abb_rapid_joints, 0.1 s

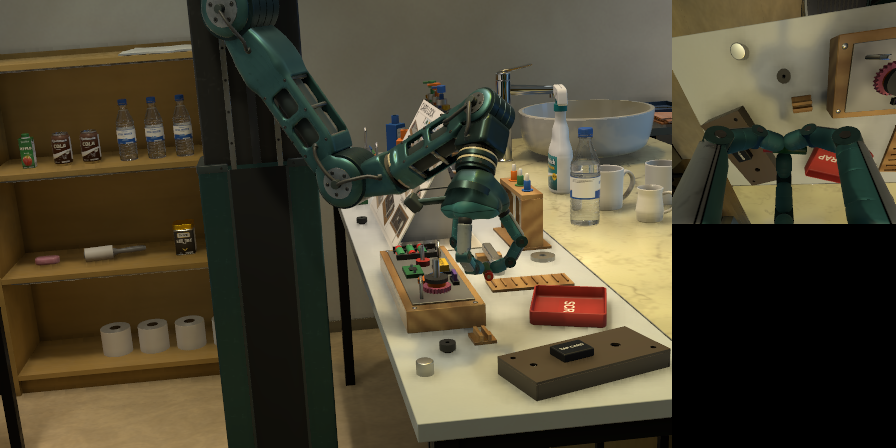R joints -58 27 94 -46 -113 -106, 375 334 940, 5 4 -100, -81 59 -2, 9, tips 0 -8 133, 7 4 135, -19 11 137. Torso joints 713. Base. Camera 1619 58 1373, -96 5 -26, 7 100 -7
MoveAbsJ [-58.3,27.4,94.3,-45.7,-113.1,-106.5], vmax, fine, tool0;
g_MoveTo 9.4;
Set_thumb [0.0,-8.4,133.5];
Set_index [7.5,4.3,135.0];
Set_middle [-19.0,11.0,137.1];
Set_torso [713.5];
Set_base [0.0,0.0,0.0];

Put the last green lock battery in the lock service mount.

MoveAbsJ [-57.0,26.1,96.9,-45.0,-112.8,-113.5], vmax, fine, tool0;
g_MoveTo 0.0;
Set_thumb [0.0,-8.5,133.8];
Set_index [2.7,1.0,131.4];
Set_middle [-10.6,6.7,132.5];
